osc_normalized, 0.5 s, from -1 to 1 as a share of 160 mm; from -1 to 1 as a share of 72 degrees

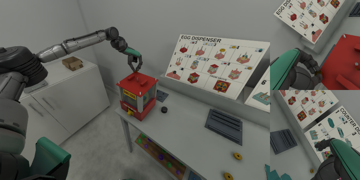R 458 -440 1087, -1 1 -100, 96 26 -1, 96, tips 15 -12 123, 24 106 124, 6 106 126, -10 41 66, -22 39 60. L 602 266 1030, 0 -1 -100, -75 66 0, 9, tips 20 -37 123, 22 -59 124, 5 -61 125, -10 -42 56, -22 -42 51. Base. Head 25 34. Camera 132 38 1310, 68 35 -65, 42 -91 -5

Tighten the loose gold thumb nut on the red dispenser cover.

[0.000, 0.000, 0.000, 0.000, 0.000, 0.000, -0.99, 0.000, 0.000, 0.000, 0.000, 0.000, 0.000, 0.000, 0.000, 0.000, 0.000, 0.000, 0.000, 0.000, 0.000, 0.000, -0.005, -0.001, 0.000, 0.000, -0.003, -0.163, 1.00, 0.000, 0.000, 0.000, 0.000, 0.000, 0.000, 0.000, 0.000, 0.000, 0.000, 0.000, 0.000, 0.000, 0.000, 0.000, 0.000, 0.000, 0.000, 0.000, 0.000]
